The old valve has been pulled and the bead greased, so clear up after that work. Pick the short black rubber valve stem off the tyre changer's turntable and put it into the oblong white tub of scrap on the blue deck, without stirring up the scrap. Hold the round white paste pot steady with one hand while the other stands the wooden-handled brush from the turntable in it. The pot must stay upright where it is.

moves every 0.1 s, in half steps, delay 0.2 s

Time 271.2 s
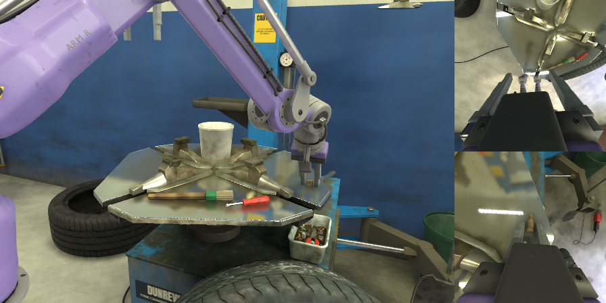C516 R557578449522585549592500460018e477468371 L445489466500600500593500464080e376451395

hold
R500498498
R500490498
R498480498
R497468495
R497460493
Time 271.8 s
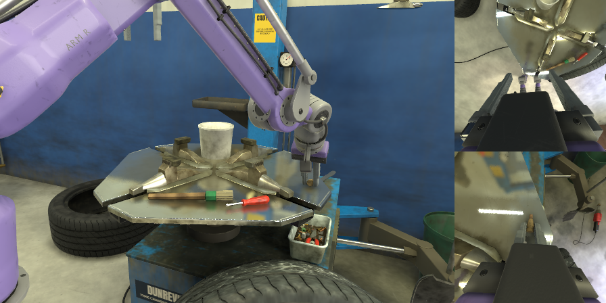C516 R557578449522585549592500460016e477468370 L445489466500600500593500464080e376451395

R497466493
R499476496
R500486498
hold
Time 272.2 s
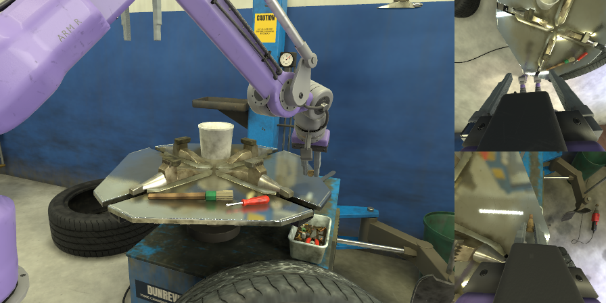C516 R557570448522585549592500460016e474463368 L445489466500600500593500464080e376451395

hold
hold
R501486496500496500500
R506474489502492500500
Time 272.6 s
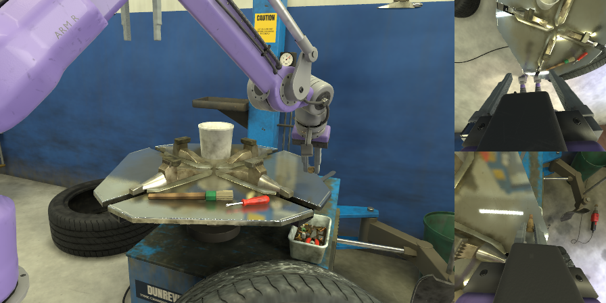C516 R557568447522585549592500460016e473462367 L445489466500600500593500464080e376451395

R522476473506486499500
R542488458510480497500
R556510447513474496500
R562532446513472496500
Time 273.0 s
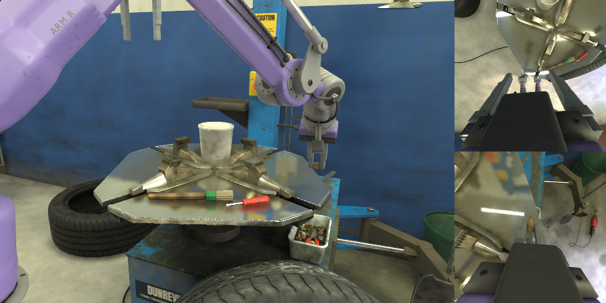C516 R560564443518583553595500468016e474461365 L445489466500600500593500464080e376451395

R560548450513470496500
R551558453513468496500
R538566461513470496500
R524568471515470496500
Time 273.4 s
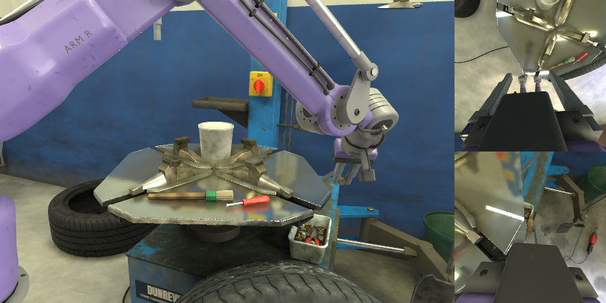C516 R573572432508577564599499489016e486470361 L445489466500600500593500464080e376451395

R507568483515470494500
R489566492515470494500
R469560506515470496500
R455554518515470496500
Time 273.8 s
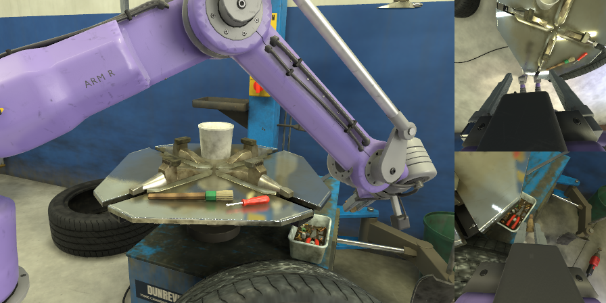C516 R577585427496570571600496509016e499486357 L445489466500600500593500464080e376451395

R451554529513476496500
R458552536510482497500
R471542532506488499500
R482530524502492498500
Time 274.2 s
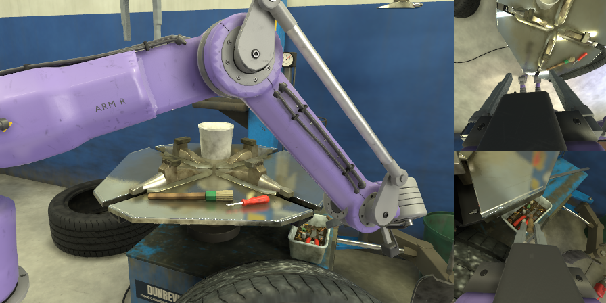C516 R568599431482561577595490530016e503499359 L445489466500600500593500464080e376451395

R492516513
hold
hold
hold
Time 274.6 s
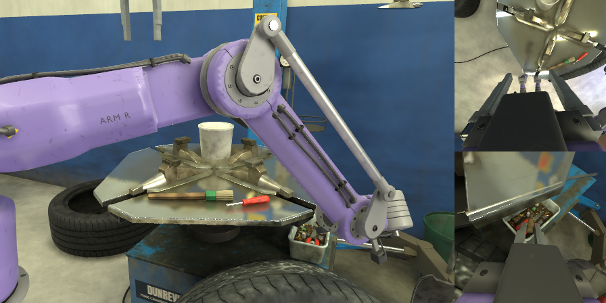C516 R564604435479560577593489535016e503506361 L445489466500600500593500464080e376451395

R497512510
R491526519500502502500
R488534527
R488536527498502502500
R489530523498502502500
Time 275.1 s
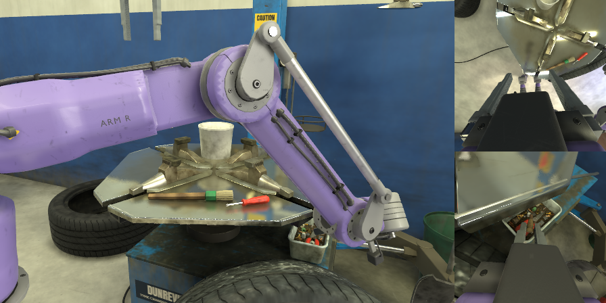C516 R563607438479560577593489534016e503509362 L445489466500600500593500464080e376451395

R492522517
R494518513500502500500
R494514511500502500510
R497508506
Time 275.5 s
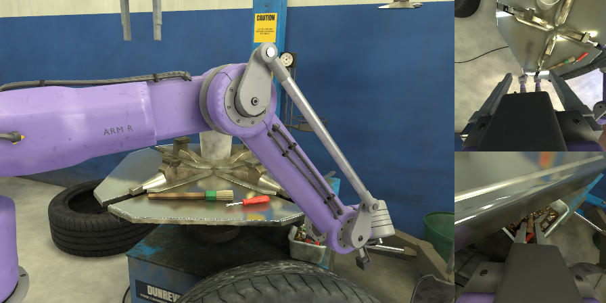C516 R561614443479560577594491533016e503514365 L445489466500600500593500464080e376451395

hold
R500500500
hold
hold
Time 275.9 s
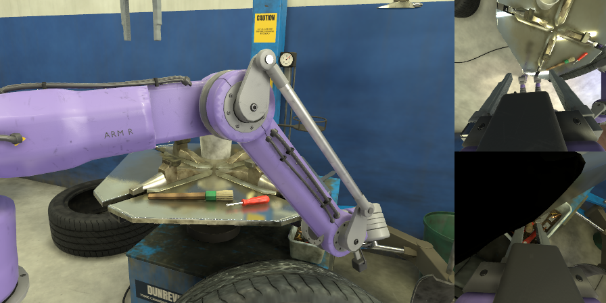C516 R560616444480560577594491532025e502515366 L445489466500600500593500464080e376451395

hold
hold
R506486489
R511470477
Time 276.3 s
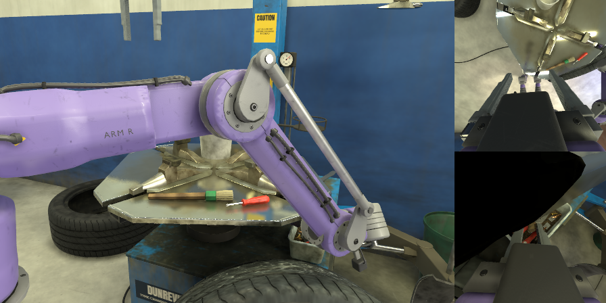C516 R560616444480560577594491532026e502515366 L445489466500600500593500464080e376451395

R518452462498498500500
R525438449496494497500
R533434436492484489500
R534438430486476484500
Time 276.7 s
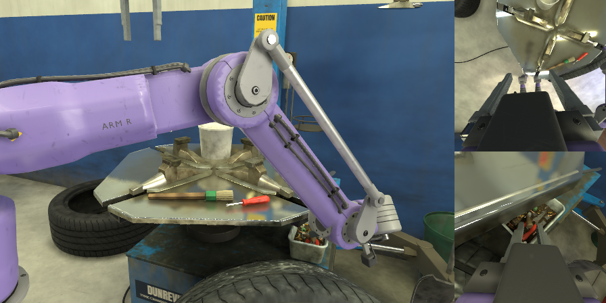C516 R563608438479561576594490533026e503510364 L445489466500600500593500464080e376451395

R530446434482474481500
R521450438483474479500
R508450447483472479500
R493448452482472481500
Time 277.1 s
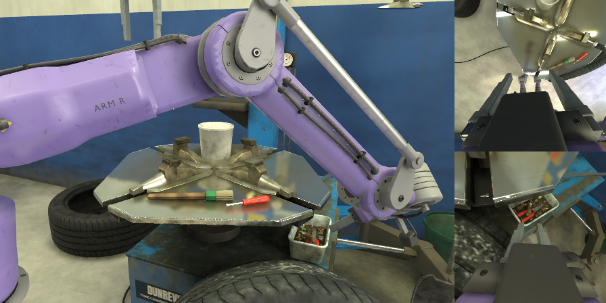C516 R570595423475572565585484550026e503499358 L445489466500600500593500464080e376451395

R471444460482474481500
R452440465483474479514
R431440476480474481500
R417442484480474481500 L500502502
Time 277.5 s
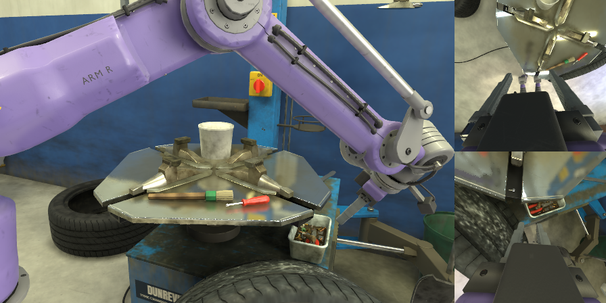C516 R567583413475583550570479568026e498485356 L446489466500600500593500464080e376451395

R408448493484476484500 L507514511
R403456500486476484500 L517528525502500498500
R402462508486478484500 L528544542509500495500
R399468512486480486500 L538558558513502494500
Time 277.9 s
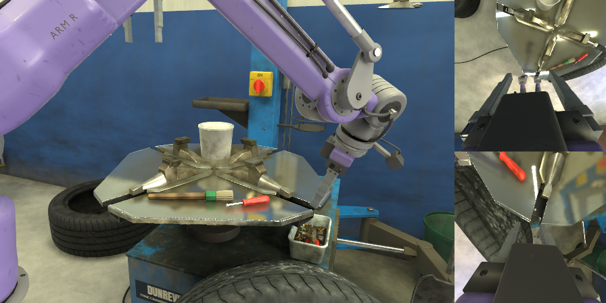C516 R548571410480592535553480583040e482464357 L446491467500600500593500464080e377451396

R397472514486480486500 L543566569515502492500
R398476518488480486500 L548570576520502489492
R398480520488482488500 L550570576524504487500
R396484520488482488500 L552570576526504488490
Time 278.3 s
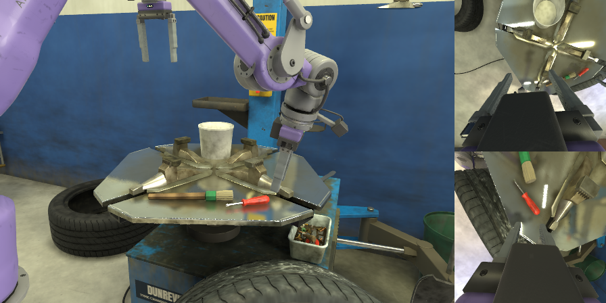C516 R529564412486596524538483591040e463450356 L453502478504600508593499463080e381456400

R396486522490482486500 L552570576524502487500
R398490524490482486500 L550570576524502487492
R398494524488482486500 L548572576524504487500
R398498524488480486500 L546574571522504487492
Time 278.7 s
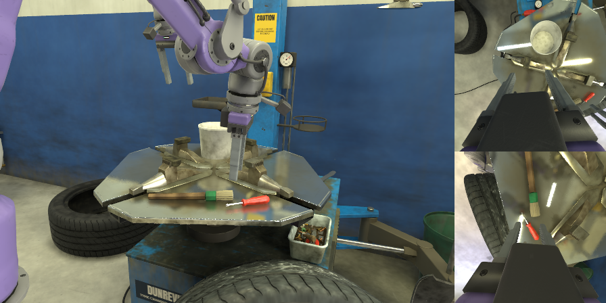C516 R503560417495599512522489597040e447442352 L466520497514595527592498460058e385461404

R404510523490480488500 L540576562520502491500
R419522519490482488500 L531574551515502492492
R448530513491486491500 L521560535509502495500
R473532508493490493500 L513544522505500497500
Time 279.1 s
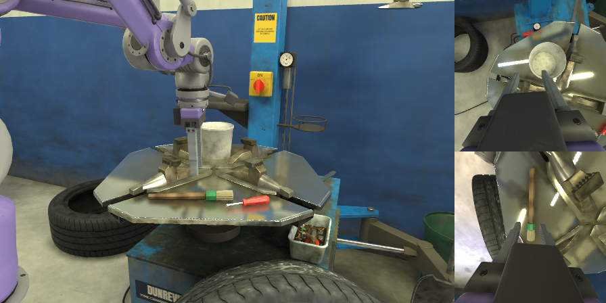C516 R482561422504600504507496600040e439440349 L475536512522588541591497458042e390470410

R490520503496494497500 L507524509
hold
hold
hold
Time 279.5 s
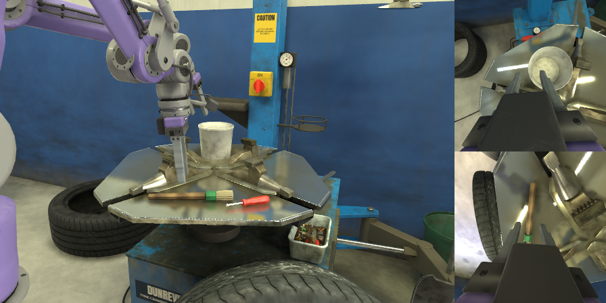C516 R476566423509600500500500600040e438441353 L477545516524587544590496457040e392476413

R502514500 L503512505
R502528500 L507528511
R502538500 L508540515
R500540500 L510546518
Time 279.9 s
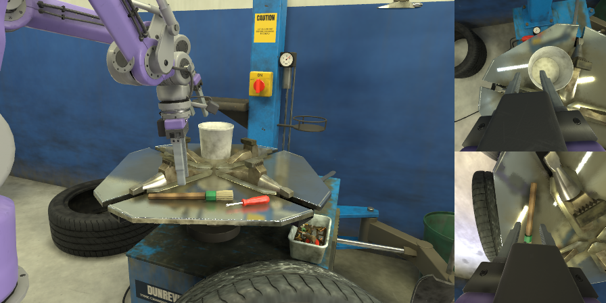C516 R476568423509600500500500600040e439441354 L478546517524587544590496457040e392477413

R500534500 L508540515
R500526500 L505528511
R500520498 L503520508
R500516498 L503518507
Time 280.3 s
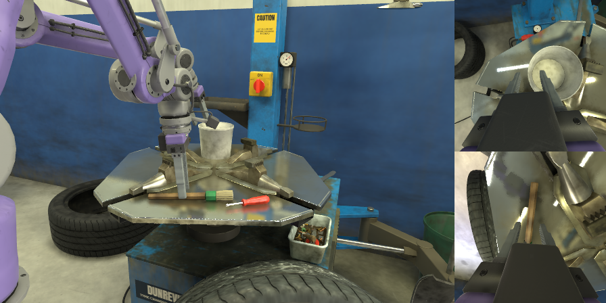C516 R476576423509600500500500600040e442444360 L479555520524587544590496457040e395484417

R500510500 L501510504
hold
hold
R500500500500500500460 L500500500500500500460
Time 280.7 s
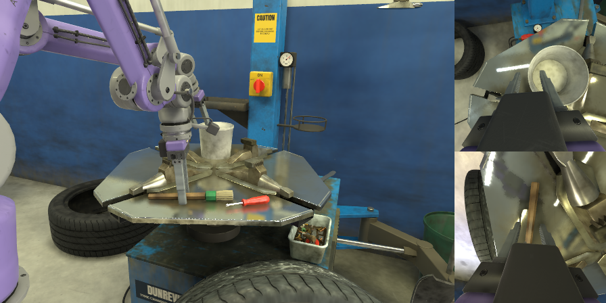C516 R477579423509600500500500600040e443446363 L480558522524587544590496457040e396487418

hold
hold
hold
hold
hold
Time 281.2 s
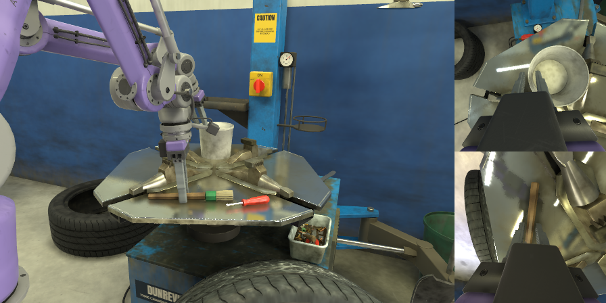C516 R476579423509600500500500600016e443446363 L480558522524587544590496457015e396487418

R500498500
R500486500
R500474500
R500460500
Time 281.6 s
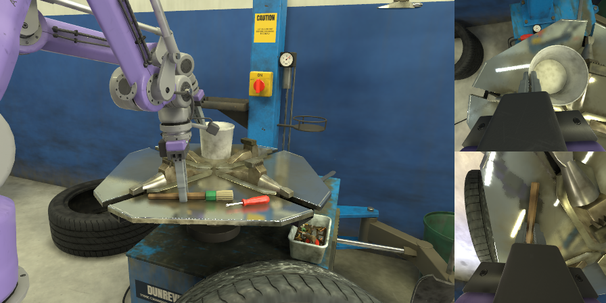C516 R476579423509600500500500600014e443446363 L480558521525586543590495457003e395487418

R500452500
R500456500
R500468500
R502484500
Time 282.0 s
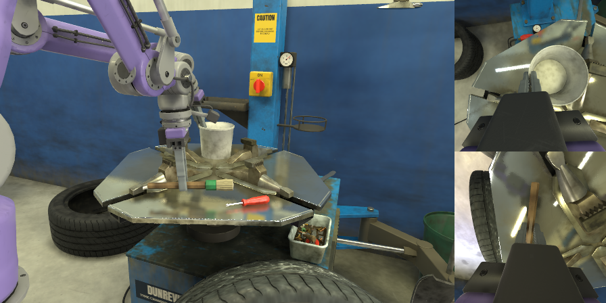C516 R476571423508600500500500600014e440442356 L480558521525586543590495457003e395487418

hold
R500500502
hold
hold
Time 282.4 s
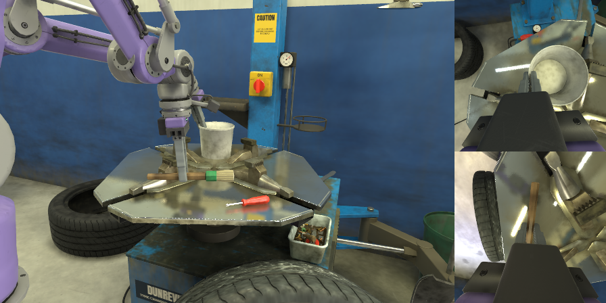C516 R477567422509600500500500600014e439441353 L480558521525586543590495457003e395487418

hold
R502482502501502504500
R503464508505504509500
R507450523508508515500
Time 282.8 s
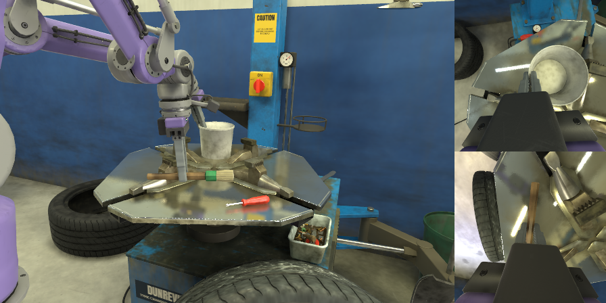C516 R476566423508600500500500600014e439441353 L480558521526586543590495457003e395487418

R513440536511510524500
R519438549514512528500
R524440558516512531500
R525444562516512531500
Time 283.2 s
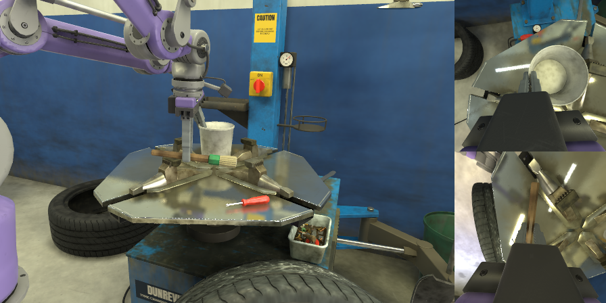C516 R479554429494600506507494600014e438440349 L480558521525586543590495457003e395487418

R525448564514514530500
R525450566514514530500
R527452566516512531500
R527452566516512531500
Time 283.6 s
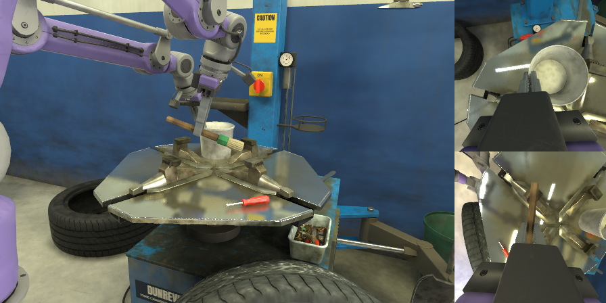C516 R484542442473594518519487597014e443442354 L480558521526586543590495457003e395487418

R525454568516514533500
R524456570516514531500
R522456570516512531500
R520458570516514531500
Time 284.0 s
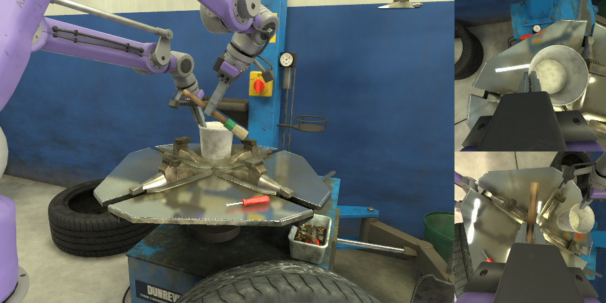C516 R489533455456585530531483594014e452448362 L480558521525586543590495457003e395487418

R518462571516514531500
R516464573516514531500
R514466575516514531500
R509472576516516531500
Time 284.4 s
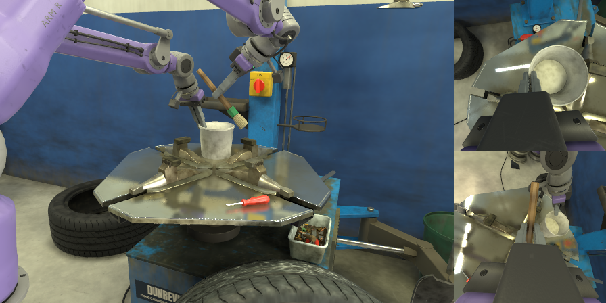C516 R493523473440566545545481587014e461456369 L480558521525586543590495457003e395487418

R505476577516516531500
R499484577516516531500
R495492576516516531500
R491500576514516530500
